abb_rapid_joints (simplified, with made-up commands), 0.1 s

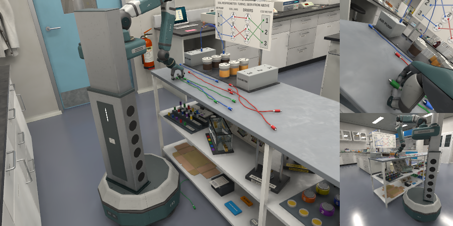R joints 17 65 131 -54 9, 428 -88 796, 4 9 -100, 91 -41 0, 10, tips 17 30 106, 18 65 107, 7 44 74. Torso joints 762. Base. Camera -1040 -1136 1437, 71 55 -44, 58 -81 -8
MoveAbsJ [16.5,65.5,130.8,-53.6,9.5], v10, fine, tool0;
g_MoveTo 9.7;
Set_thumb [17.0,29.6,106.1];
Set_index [17.6,64.7,107.4];
Set_middle [6.6,43.9,73.6];
Set_torso [762.4];
Set_base [0.0,0.0,0.0];

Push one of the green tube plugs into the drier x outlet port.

MoveAbsJ [16.5,65.8,130.6,-53.7,9.4], v20, fine, tool0;
g_MoveTo 2.9;
Set_thumb [18.0,34.5,106.1];
Set_index [18.5,60.8,107.4];
Set_middle [6.6,43.8,73.2];
